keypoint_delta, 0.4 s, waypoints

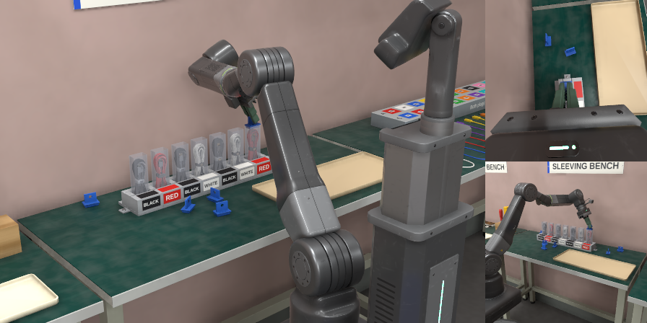R 26 575 1891, 38 86 33, 64 1 -77, 3. Base. Camera 739, 0 35 94, 100 1 0

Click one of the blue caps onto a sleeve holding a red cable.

R499494501503500495498500502 B500500500
